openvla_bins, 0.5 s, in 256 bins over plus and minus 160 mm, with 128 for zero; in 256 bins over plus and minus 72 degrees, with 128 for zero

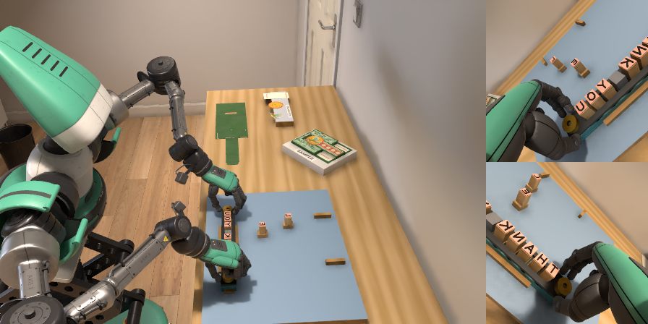R -37 273 1090, 7 81 58, 97 -19 14, 33, tips 15 23 124, 24 71 126, 6 71 125, -10 40 66, -21 39 60. L -45 133 1295, 8 82 56, -98 -2 18, 33, tips 16 -23 124, 24 -71 125, 6 -71 125, -10 -41 66, -21 -39 59. Base. Camera 899, -3 -82 -56

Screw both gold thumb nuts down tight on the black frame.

127 128 127 128 125 126 88 128 128 128 128 128 128 128 128 128 128 128 128 128 128 128 128 128 127 129 143 138 88 128 128 128 128 128 128 128 128 128 128 128 128 128 128 128 128 128 128
